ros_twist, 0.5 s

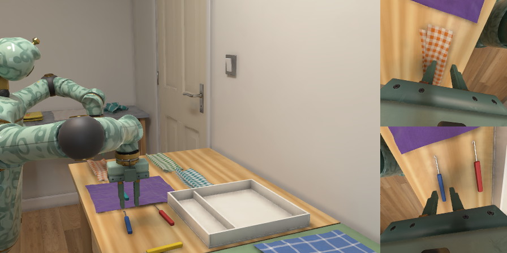R 452 -252 69, 0 1 -100, 100 -9 0, 29. L 450 224 89, -1 0 -100, -100 0 1, 35. Base. Camera 189 -1307 521, 39 90 -21, 92 -40 -1

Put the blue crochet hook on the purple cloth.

right_twist: {linear: {x: -0.019, y: -0.085, z: -0.020}, angular: {x: 0.00, y: 0.01, z: -0.07}}
right_gripper: {position: 0.029}
left_twist: {linear: {x: 0.000, y: 0.000, z: 0.000}, angular: {x: 0.00, y: 0.00, z: 0.00}}
left_gripper: {position: 0.035}
cmd_vel: {linear: {x: 0.000, y: 0.000}, angular: {z: 0.000}}
